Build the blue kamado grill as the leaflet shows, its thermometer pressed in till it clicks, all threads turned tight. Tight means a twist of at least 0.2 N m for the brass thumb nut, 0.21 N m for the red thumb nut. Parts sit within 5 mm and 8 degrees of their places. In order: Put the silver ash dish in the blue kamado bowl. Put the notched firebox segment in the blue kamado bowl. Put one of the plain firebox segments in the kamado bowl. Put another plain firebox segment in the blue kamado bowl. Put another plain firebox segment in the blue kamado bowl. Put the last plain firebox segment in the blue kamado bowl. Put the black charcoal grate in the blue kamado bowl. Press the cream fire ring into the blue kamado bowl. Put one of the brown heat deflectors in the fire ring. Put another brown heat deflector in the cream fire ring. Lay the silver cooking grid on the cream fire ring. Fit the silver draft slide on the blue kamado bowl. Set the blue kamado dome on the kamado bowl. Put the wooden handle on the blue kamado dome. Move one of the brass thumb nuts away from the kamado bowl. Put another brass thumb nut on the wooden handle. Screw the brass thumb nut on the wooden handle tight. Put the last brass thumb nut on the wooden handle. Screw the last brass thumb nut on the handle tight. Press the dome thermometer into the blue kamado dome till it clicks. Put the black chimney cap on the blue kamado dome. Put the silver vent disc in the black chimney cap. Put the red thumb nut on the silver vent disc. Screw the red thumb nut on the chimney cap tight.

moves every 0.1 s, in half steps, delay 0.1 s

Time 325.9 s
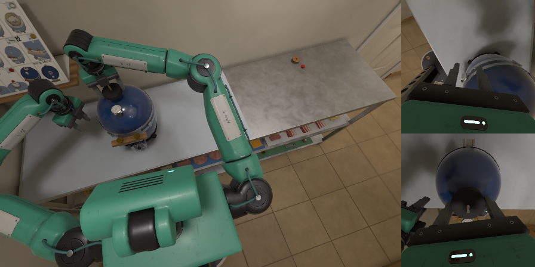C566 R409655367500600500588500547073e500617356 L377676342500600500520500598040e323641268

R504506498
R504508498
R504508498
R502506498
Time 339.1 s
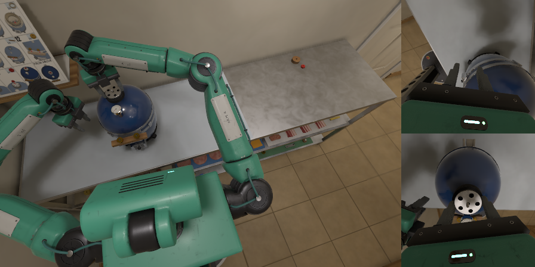C566 R410655367500600500588500548061e501616356 L377676342500600500520500598040e323641268

hold
R504500498502500500525
hold
hold
hold
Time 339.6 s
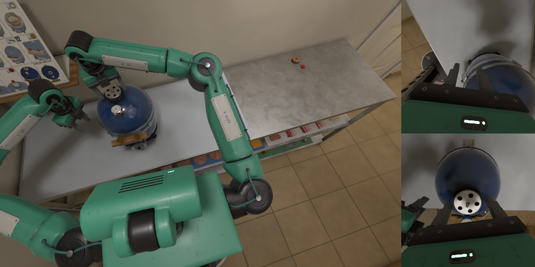C566 R410655367500600501588500548086e501616356 L377676342500600500520500598040e323641268

R502490498
R504474498
R520458496500502500500
R548450493500506500500
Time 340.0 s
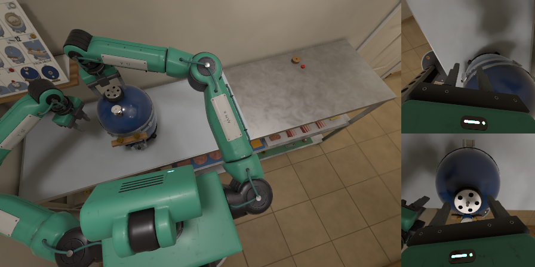C566 R410653367500600501588499548086e501615356 L377676342500600500520500598040e323641268

R576450489500508502500
R598454487498510502500
R608464487498512500500e594480513
R608476487500512498500e600470503
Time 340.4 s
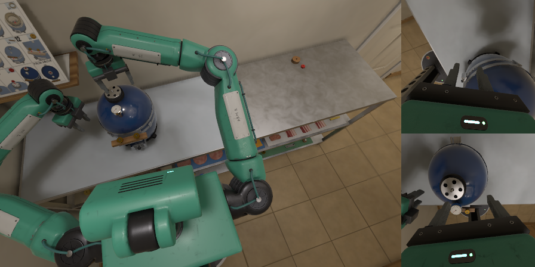C566 R424643365499600501590500543086e515610358 L377676342500600500520500598040e323641268

R606490487500512498500e602470495
R606498485500512500500e604484497
R606512487500512500500e602504501
R606524489498512500500e600518501
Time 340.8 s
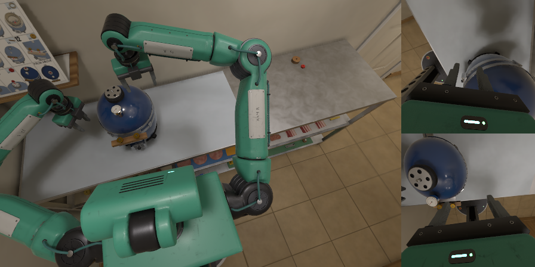C566 R446641363500600501594500535086e537605358 L377676341500600500520500598040e323641268

R602540489498512500500e596526499
R596550489500512500500
R580548489500512498500
R556536493
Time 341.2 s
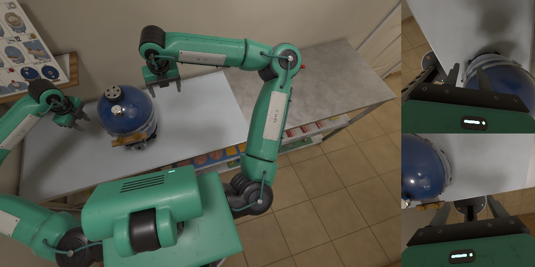C566 R467649361499600501597501526086e559609357 L377676342500600500520500598040e323641268

R530520496498504500500
hold
hold
hold
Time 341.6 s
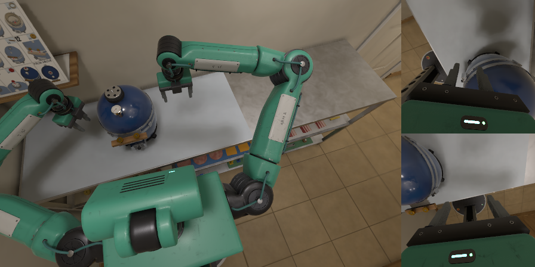C566 R475654360499600500598501522086e567613356 L377676342500600500520500598040e323641268

B499498503
B497492511
B494483523
B492474535
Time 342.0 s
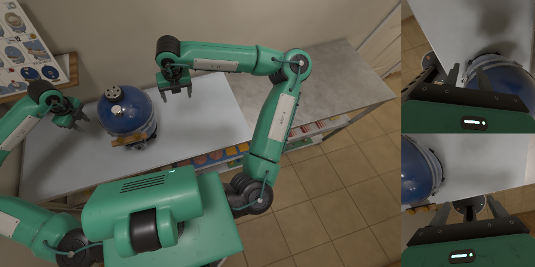C566 R474654360500600500597500523086e567613357 L376676340500600500519500598040e324641266

B489467546
B487460556
B486453565
B485448571
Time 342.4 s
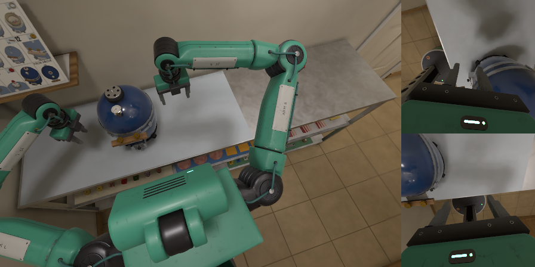C566 R473654357500600500593500536086e565613367 L378676326500600500506500600040e336641245

B484446575
B484444577
B484444578
R502500500 B484445576
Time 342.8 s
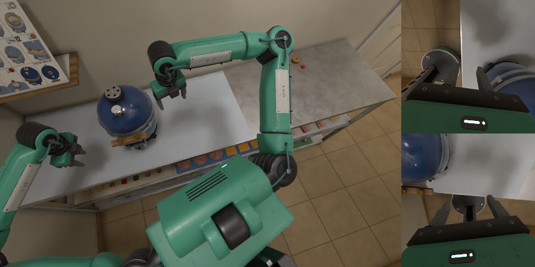C566 R470654354500600500583500556086e557613384 L385676302500600500484500599040e361641214

B485448572
B486452566
B488458559
B489465549
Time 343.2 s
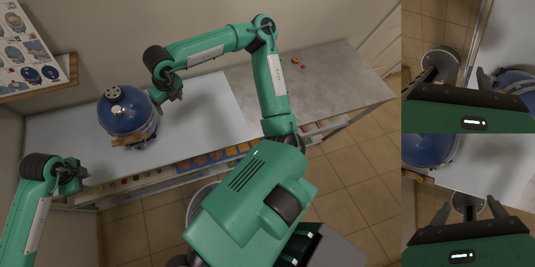C566 R468654350500600500569500572086e547613398 L396676281500600500463500593040e392641189

B491473538
R500498498502500500500 B493481527
B497490515
hold
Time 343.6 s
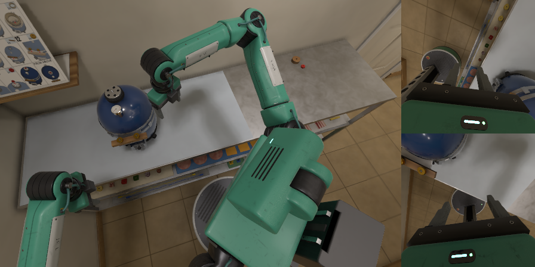C566 R468654348500600500560500580086e539613404 L405676271500600500452500588040e411641179

hold
hold
hold
hold
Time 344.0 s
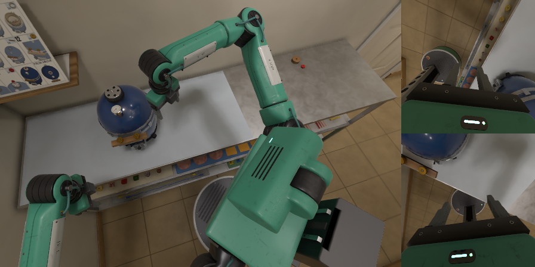C566 R467654347500600500559500581086e539613405 L404676270500600500451500587040e412641178

hold
hold
hold
R526506514500508500460 L502484514496514506540
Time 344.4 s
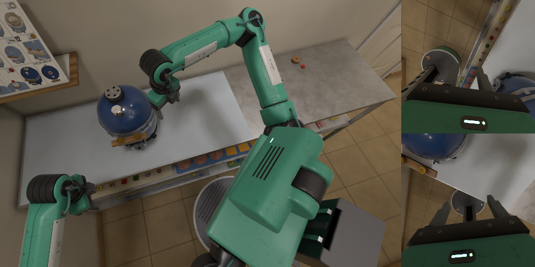C566 R467654347500600500559500581086e539613405 L405676270500600500451500587040e412641178

R550516531500516500500 L502470532494528514540
R575524551500522500500 L505454552492540520540e489456556
R589528559500528500500 L503446560492550524537e493442562
R595530561500530500500 L501444566494554528500e495448562
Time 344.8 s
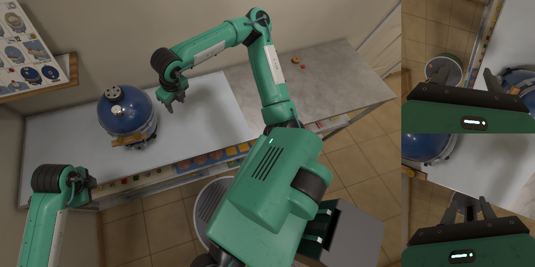C566 R476657353500600501567500574045e549616409 L405671275491600497468500595082e410636186

R593530559500530500500 L501450568498556530500e497460558
R591532559500530500500 L501456574500558530500e497472554
R591530559500530500500 L503462580504560530500
R591530561500530500500 L505470580506556530500
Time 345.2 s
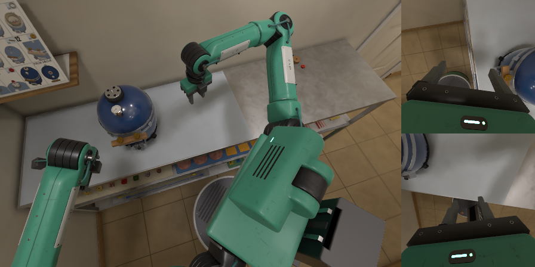C566 R496664366499600500582500557046e573624415 L405660291470595503510500600100e410627198

R591530559500530498500 L507478576508550526500
R593530557500530498500 L509484576512548524500
R591530559500530500500 L511488578514550524500
R591530559500530500500 L513492582516552522500
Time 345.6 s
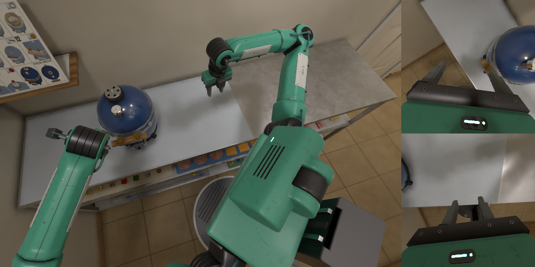C566 R515671379500600500593500537046e598637415 L406655308456587523547500588100e409625205

R591530557502530498500 L515494586518552520500
R591530557502530498500 L515494584520552520500
R591530557500530498500 L513492580522550518500
R591530557500530500500e583562441 L513492576522548514500
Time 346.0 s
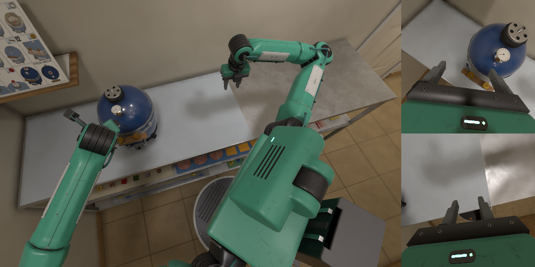C566 R532677391500600500598500518046e622651406 L409654324457577547574500567100e408630210

R591530559502530500500 L511492576524548512500e492536510
R589530559502530500500e571540435 L505484586528556510500
R589532557500530498500e573510431 L499478590530560508500
R589532557500530498500e567490431 L493482566524546504500
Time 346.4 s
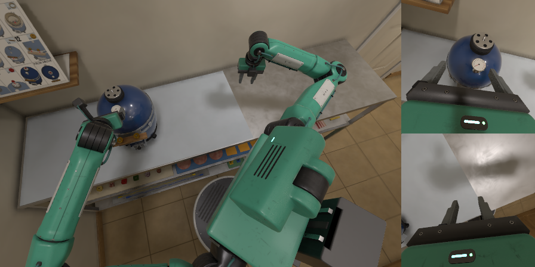C566 R554685405499600500600501493046e640663392 L412651345476561576595501530100e406637213

R591528559500530500500e561476431 L492484536516528502500
R591528557502530500500e553464435 L498490514508512500500
R593528557502530500500e541470443
R591528559502528500500e531488454
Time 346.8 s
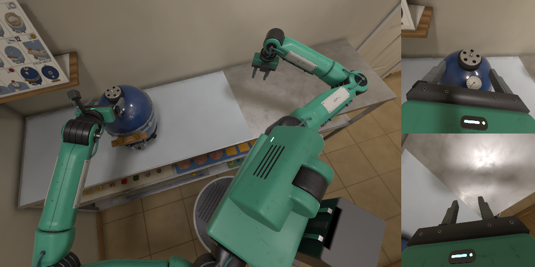C566 R573692418500600499596500471046e654659376 L411648355494550586600501506100e405643217

R589530559502528500500e522500464
R589532557500530498500e518502470
R589530559500530500500e510500482
R591530557500530500500e508500486
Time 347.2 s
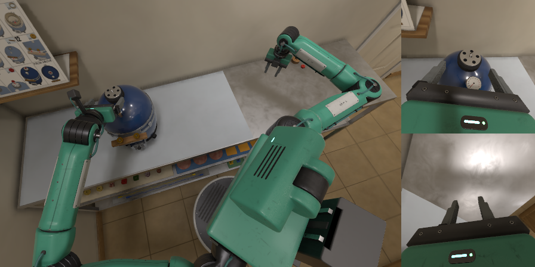C566 R593699431500600500587500451046e660657367 L411648355494550586600500507100e405643217

R589528557502530500500e504506492
R589526559502530500500e502502496
R591530559502530500500e498502504
R589530559500530500500e494504510
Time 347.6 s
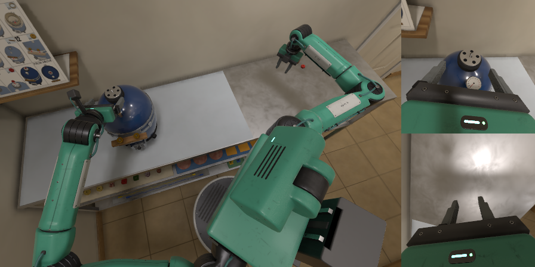C566 R613706444500600500574500433046e661658365 L411648355494550586600500507100e405643217

R589530557500530498500e488502522
R589530559502530498500e486504524
R589530559502530500500e482504530
R587528559502530500500e477504540
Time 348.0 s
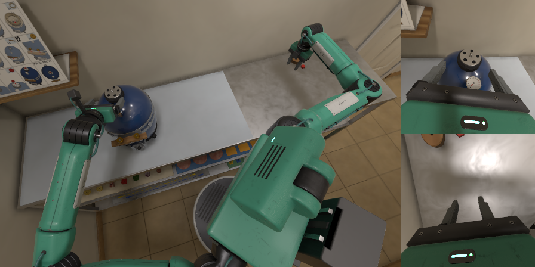C566 R633713457500600500557500418046e659658368 L411648355494550586600500507100e405643217

R587528559500530500500e469502550
R587528561500530500500e461506557
R583528559502528500500
R563520543502522498500
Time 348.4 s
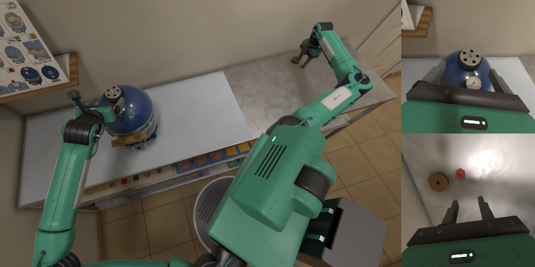C566 R652719470499600499537499407046e653659377 L411648355494550586600500507100e405643217

R538510527502514498500 L500496496
R516502512
hold
hold
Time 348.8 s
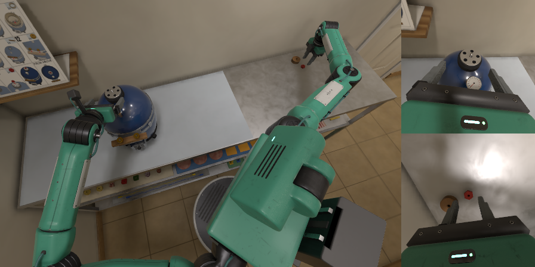C566 R662723477500600500526500403046e647659385 L411648355494550586600500507100e405643217

hold
hold
hold
R498498498 L500498494
L500498492
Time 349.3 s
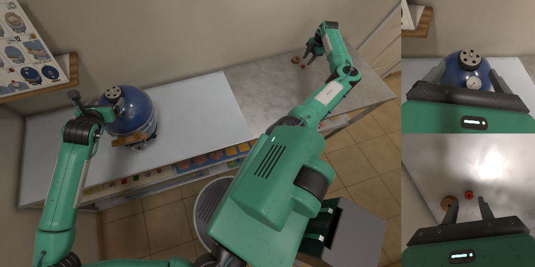C566 R662723477500600500526500403046e647659385 L411648355494550586600500507100e405643217

hold
R498496496 L500498496
hold
hold
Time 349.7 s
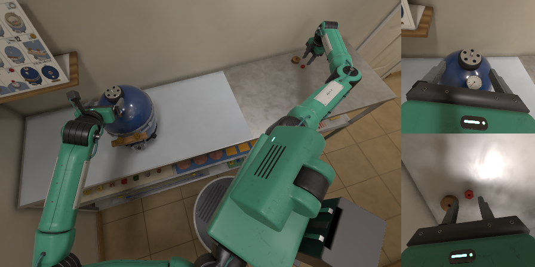C566 R661723477500600500526500403046e647659385 L411648354494550586600500507100e405644216

R502516496500502500500 L502508514
R502534494 L504516534
R500544496 L505524548
R500544496 L505526552
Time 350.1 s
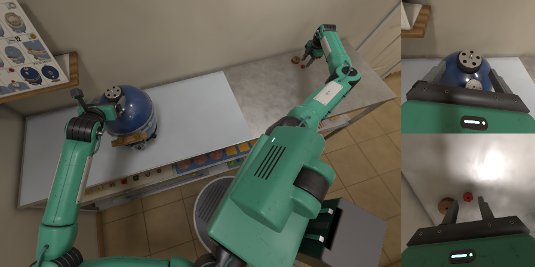C566 R662728476500600500525500403046e647660385 L411651360494550586600500506100e405644220

R502532496 L503528546
R502518496 L499522538
R500506496 L498512520
L500502504
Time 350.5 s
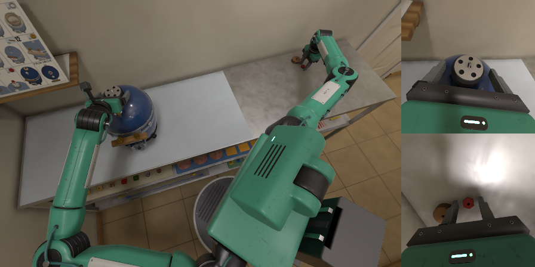C566 R662735476500600500525500403046e646661386 L411656370494550586600500507100e406647229

hold
hold
hold
hold
R500496498500500500460 L502498498500502500460
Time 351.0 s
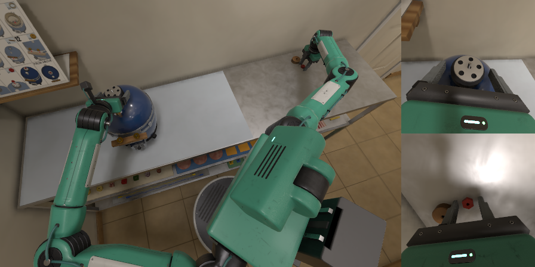C566 R662735476500600500525500403046e646661386 L411657370494550586600500507100e406647230

R500496498500500500460 L502498498500502500460
R500496498500500500467 L500498496502500500460
L500498496502500500460
R500498496 L500498496500500500490
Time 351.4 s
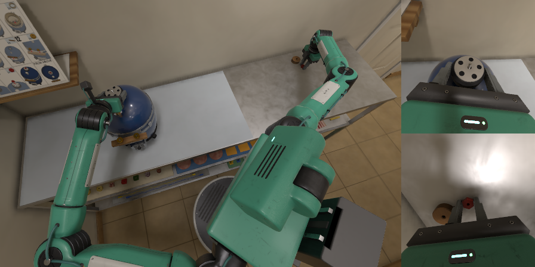C566 R662735476500600500525500403027e646661386 L411657370495550586600500506073e406647230

L500498496500500500490
R498490496e500506496 L500498496500500500490
R494476494
R474464484500494500500
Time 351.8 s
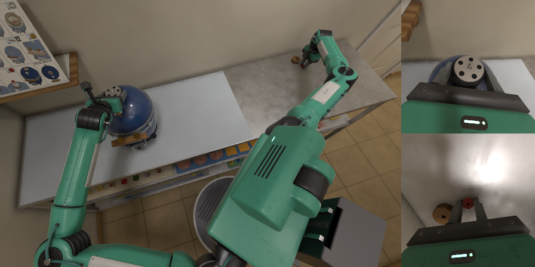C566 R662734476500600500525500403027e646662386 L411657370495550586600500506073e406647230

R442452471500484500500
R419444461500478500500
R411442459500478500500e526494468
R409444459500478502500e520498472
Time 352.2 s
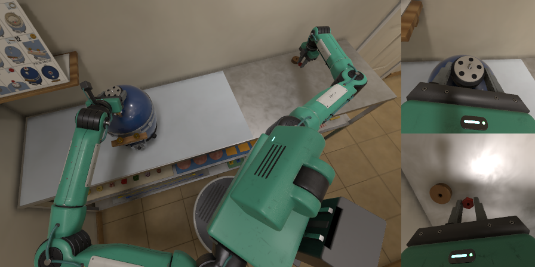C566 R651725472501600500535500406027e653659379 L411657370495550586600500506073e406647230

R409446461500476502500e514494480
R409446459498476500500e508490488
R409444459498476500500e502494498
R409444459500478502500e500498500
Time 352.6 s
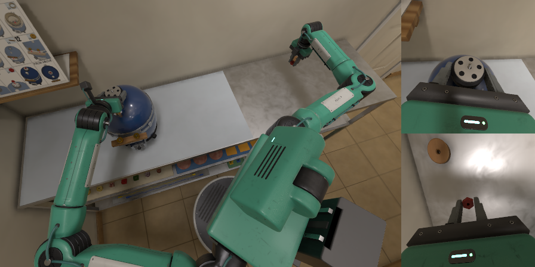C566 R631714463501600500550500413027e656658373 L411657370495550586600500506073e406647230

R409446459500478502500e496500506
R409446459498476502500
R409446461498476502500
R409446461500476500500
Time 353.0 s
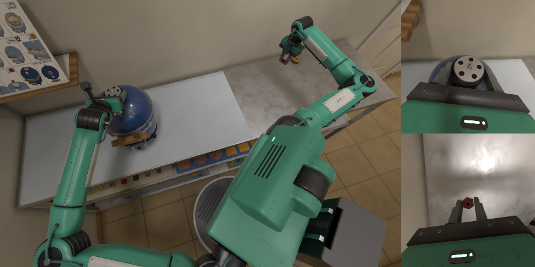C566 R612702455500600500564500423027e656657373 L411657370495550586600500506073e406647230

R407448459500476500500e482498526
R407450457500478500500e478488532
R407454459498478500500e476480536
R405460457498476500500
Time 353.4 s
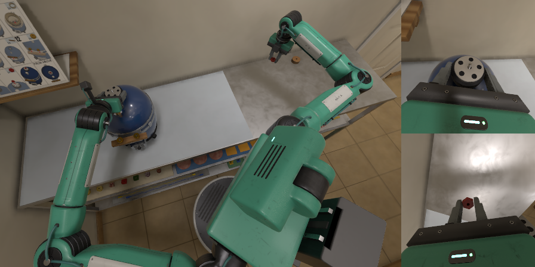C566 R592692447500600501576500435027e653655378 L411657370495550586600500506073e406647230

R405462457500476502500
R403466457500478502500
R403470455500478500500
R401472455500476500500
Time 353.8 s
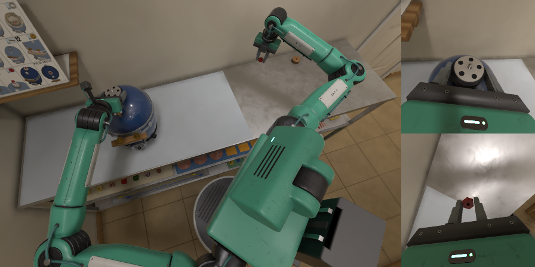C566 R572684438500600500586500449027e646652387 L411657370495550586600500506073e406647230

R401474455500476502500
R401474455500478502500
R401476455500478500500
R399474455500478500500
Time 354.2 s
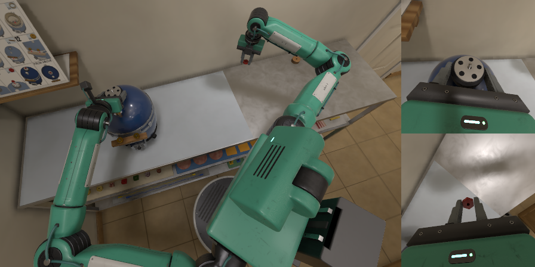C566 R550679429500600501594500465027e634652398 L411657370495550586600500506073e406647230

R399476455500478500500
R401474455500476500500e407490547
R401474455500476500500e405484543
R401474455500478502500e402482537
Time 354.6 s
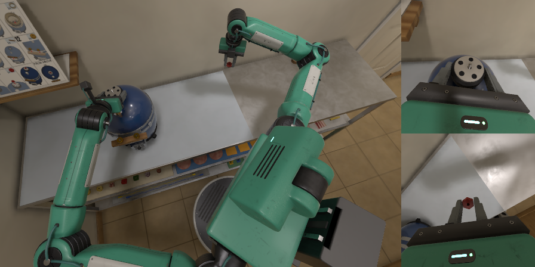C566 R529674420501600500598500481027e615651410 L411657370495550586600500506073e406647230

R401476455500478502500
R401474455500478500500
R401474455500476500500
R401476455500476500500e394470513
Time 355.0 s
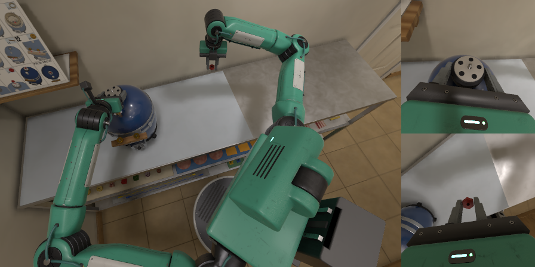C566 R507669411500600500600500498027e594647417 L411657370495550586600500506073e406647230

R401476455500478502500e404456505
R401474453500478502500e404446497
R401474455500478502500e402448491
R401474455500476502500e404450485
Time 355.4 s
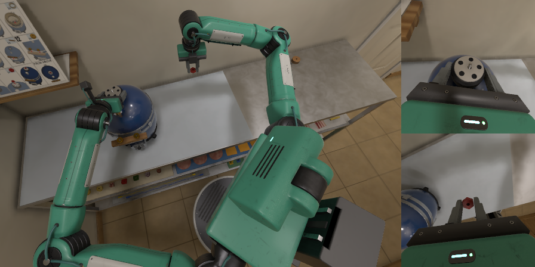C566 R486664402500600500599500515027e572638418 L411657370495550586600500506073e406647230

R401474455500476500500e400448477
R401474453502478500500e398462473
R401476453502478502500e398474469
R401476455500476502500e398480463
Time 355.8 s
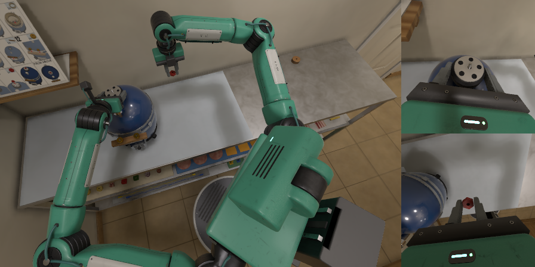C566 R464659393501600500595499532027e551628414 L411657370495550586600500506073e406647230

R401474455500476502500e397474455
R401476455500478502500e403462447
R403476455500478502500e403462439
R403474455500478502500
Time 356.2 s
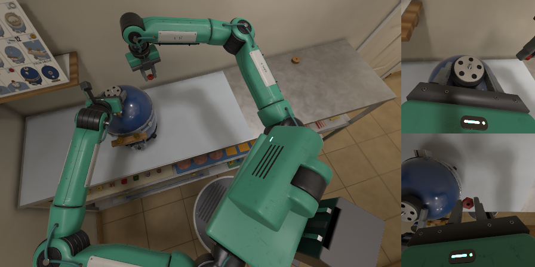C566 R442654384500600500588500548027e531621405 L411657370495550586600500506073e406647230

R401476455502476502500
R401476457502476500500
R403476455500478500500
R417480461500482502500
